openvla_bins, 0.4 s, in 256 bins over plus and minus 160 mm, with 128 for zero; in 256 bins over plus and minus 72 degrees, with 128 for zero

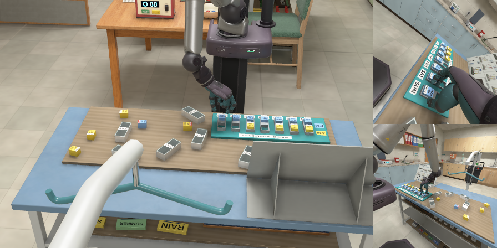R 138 -59 1829, 0 83 56, 99 8 -13, 36, tips 15 21 124, 24 72 125, 7 72 125, -10 42 59, -22 41 53. Base. Camera 1037, 0 -83 -55

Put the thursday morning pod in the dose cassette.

65 116 130 128 151 144 102 128 128 128 128 128 128 128 128 128 128 128 130 128 128 130 128 128 128
